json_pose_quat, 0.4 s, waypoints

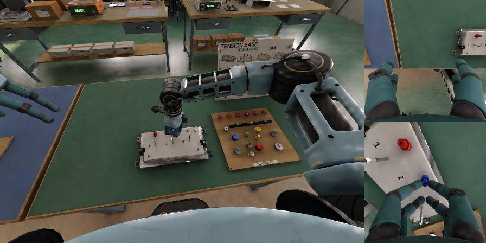R 431 -18 74, 0 0 -100, 89 -45 0, 9, tips 18 -13 131, 19 13 131, -19 8 129, -19 -8 129. L 378 362 311, 0 0 -100, 0 -100 0, 112, tips 19 66 131, 19 -66 131, -19 -66 131, -19 66 131. Base. Camera 126 -8 571, 57 -8 -82, -13 -99 0
{"right": {"position": [0.431, -0.018, 0.074], "rotation": [0.001, 0.851, 0.525, -0.001], "gripper": 0.009, "thumb": [0.018, -0.013, 0.131], "index": [0.019, 0.013, 0.131], "middle": [-0.019, 0.008, 0.129], "ring": [-0.019, -0.008, 0.129]}, "left": {"position": [0.378, 0.362, 0.311], "rotation": [0.000, 1.000, 0.000, -0.001], "gripper": 0.112, "thumb": [0.019, 0.066, 0.131], "index": [0.019, -0.066, 0.131], "middle": [-0.019, -0.066, 0.131], "ring": [-0.019, 0.066, 0.131]}, "base": [0.000, 0.000, 0.000]}

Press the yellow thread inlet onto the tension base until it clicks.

{"right": {"gripper": 0.021, "thumb": [0.018, -0.019, 0.131], "index": [0.019, 0.019, 0.131], "middle": [-0.019, 0.018, 0.130], "ring": [-0.019, -0.018, 0.130]}, "left": {"position": [0.378, 0.362, 0.310]}}
